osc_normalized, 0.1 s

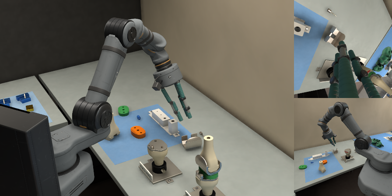R 590 -194 136, -5 -44 -89, 65 -69 31, 29. Base. Camera -870 -928 1081, 75 46 -47, 50 -86 -5

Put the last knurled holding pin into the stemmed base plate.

[0.047, -0.005, -0.020, 0.065, 0.032, 0.099, 0.55, 0.000, 0.000, 0.000]
